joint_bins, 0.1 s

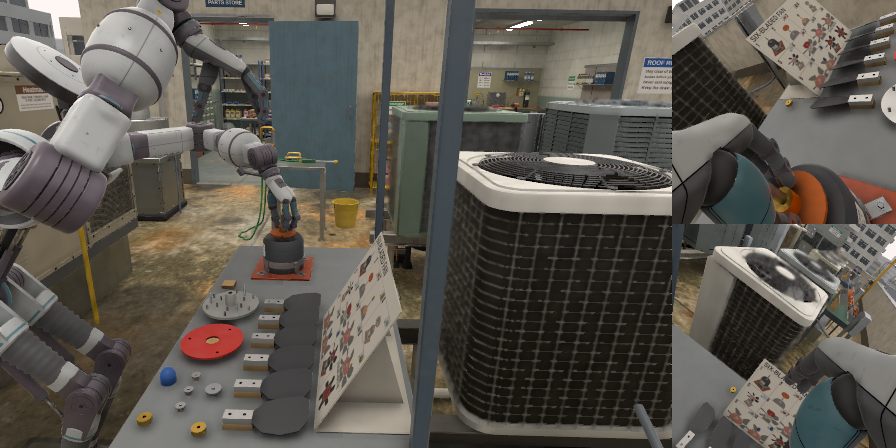R joints 130 54 -46 112 81 -114 50, 619 -273 564, 0 0 -100, 100 0 0, 119, tips 21 -14 152, 30 130 154, 6 130 155. L joints 125 56 -96 112 82 -49 12, 724 142 165, 2 0 -100, -68 73 -1, 29, tips 21 -33 153, 34 -81 154, 9 -83 155. Torso joints 380. Base. Camera 752 -1294 637, 10 94 -31, 99 -10 2

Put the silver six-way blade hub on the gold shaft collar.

128 128 128 128 128 128 128 255 128 128 128 128 128 128 128 128 128 130 128 130 128 130 126 128 63 128 128 128 128 128 128 128 128 128 128 128 128 128
